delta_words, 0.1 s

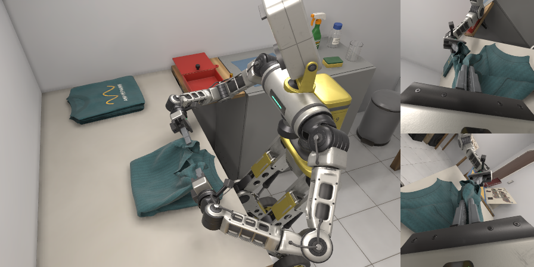R -49 848 867, 32 19 -93, -31 -91 -29, 7. L -8 847 714, -19 19 96, 41 91 -10, 5. Base. Camera 1748, -1 68 73, 100 1 0

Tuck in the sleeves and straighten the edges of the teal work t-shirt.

R right 10 down 19 away 3 tipaway 1 ccw 4 tipleft 7 open 1 L right 9 down 19 away 3 tipnear 4 cw 4 tipleft 7 close 2
